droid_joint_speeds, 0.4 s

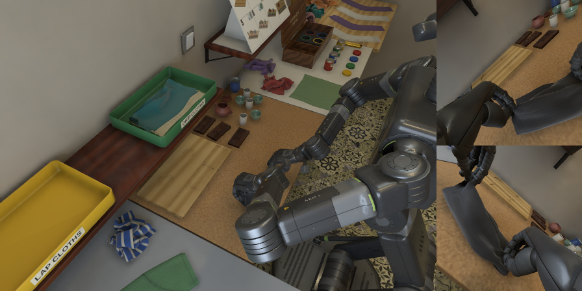R joints 38 32 -92 110 -7 -71 88, 354 -54 13, 11 4 -99, 99 13 11, 0, tips 16 43 121, 20 57 124, 4 58 124, -13 57 122, -28 59 109. L joints 69 45 -112 115 14 -57 92, 401 137 71, 3 -3 -100, -98 20 -3, 0, tips 13 -50 120, 24 -54 125, 4 -58 125, -13 -50 122, -28 -52 109. Torso joints 375. Base. Camera 142 795 1047, 35 -60 -72, -87 -50 0

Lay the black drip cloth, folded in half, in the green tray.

[0.01, 0.01, -0.05, 0.02, -0.08, -0.02, 0.06, 1.00, 0.003, 0.026, -0.015, -0.002, -0.019, -0.007, 0.001, -0.011, -0.005, 0.000, -0.005, 0.000, 0.002, -0.005, 0.000, 0.00, 0.00, 0.00, 0.00, 0.00, 0.00, 0.00, 1.00, 0.000, 0.000, 0.000, 0.000, 0.000, 0.000, 0.000, 0.000, 0.000, 0.000, 0.000, 0.000, 0.000, 0.000, 0.000, -0.001, 0.000, 0.000, 0.000]
